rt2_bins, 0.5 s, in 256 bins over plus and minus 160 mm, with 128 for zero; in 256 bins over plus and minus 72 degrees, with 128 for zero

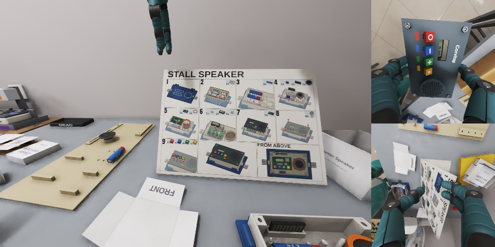R 455 -280 318, -10 -3 -99, 71 -70 -5, 32, tips 0 -25 145, 12 24 147, -12 24 147. L 335 269 136, 0 1 -100, 99 -17 0, 97, tips 0 59 145, 12 -55 147, -12 -56 147. Base. Head -46 22. Camera 173 -67 253, 64 -67 -37, -72 -69 0

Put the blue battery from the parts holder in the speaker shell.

0 164 197 84 130 123 201 189 128 128 128 128 128 128 128 128 128 128 128 128 128 128 128 89 128 128 128 128 128 128 128 128 128 128 128 128 128 128
